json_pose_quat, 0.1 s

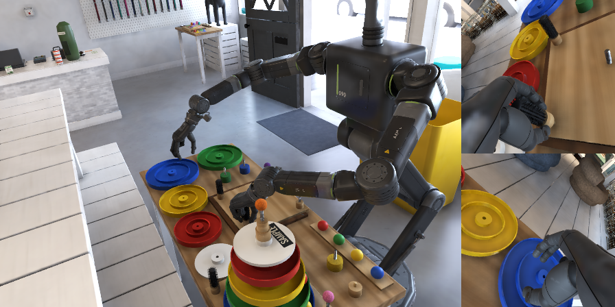R 562 -451 130, 0 0 -100, 99 12 0, 49, tips 15 15 124, 24 79 125, 6 79 125, -10 40 66, -21 39 60. L 509 2 63, 0 0 -100, -51 86 -1, 20, tips 15 -27 124, 24 -63 125, 6 -62 125, -10 -43 56, -22 -41 51. Base. Camera 890 879 845, -33 -81 -48, -90 42 -10
{"right": {"position": [0.562, -0.451, 0.130], "rotation": [0.000, 0.664, 0.747, -0.001], "gripper": 0.049, "thumb": [0.015, 0.015, 0.124], "index": [0.024, 0.079, 0.125], "middle": [0.006, 0.079, 0.125], "ring": [-0.010, 0.040, 0.066], "little": [-0.021, 0.039, 0.060]}, "left": {"position": [0.509, 0.002, 0.063], "rotation": [0.001, -0.266, 0.964, -0.002], "gripper": 0.020, "thumb": [0.015, -0.027, 0.124], "index": [0.024, -0.063, 0.125], "middle": [0.006, -0.062, 0.125], "ring": [-0.010, -0.043, 0.056], "little": [-0.022, -0.041, 0.051]}, "base": [0.000, 0.000, 0.000]}

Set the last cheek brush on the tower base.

{"right": {"index": [0.023, 0.079, 0.125]}, "left": {"position": [0.507, 0.002, 0.057], "gripper": 0.005, "thumb": [0.016, -0.043, 0.119], "index": [0.023, -0.053, 0.122], "middle": [0.006, -0.055, 0.122], "ring": [-0.011, -0.043, 0.055]}}
